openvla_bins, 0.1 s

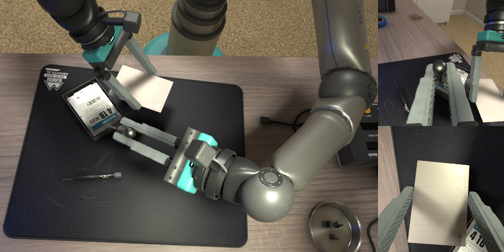R -93 -79 638, 42 51 75, -31 86 -41, 75. L -98 8 492, -86 -35 37, 42 -89 15, 14. Camera 632, 16 -37 -92

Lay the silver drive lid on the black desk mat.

138 128 135 133 117 114 225 124 122 125 113 139 122 0
